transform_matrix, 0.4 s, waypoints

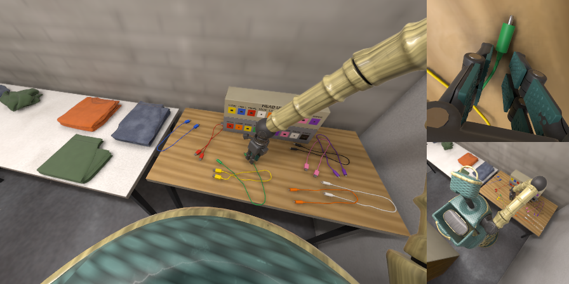R 637 -36 30, 5 6 -100, 77 -63 0, 24. Base. Camera 125 23 703, 62 19 -76, 30 -96 0
matrix: 0.631 0.774 0.048 0.637 0.772 -0.633 0.057 -0.036 0.074 0.001 -0.997 0.030; gripper: 0.024
base: 0.000 0.000 0.000

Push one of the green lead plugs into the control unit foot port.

matrix: 0.631 0.774 0.049 0.637 0.772 -0.633 0.057 -0.036 0.075 0.002 -0.997 0.017
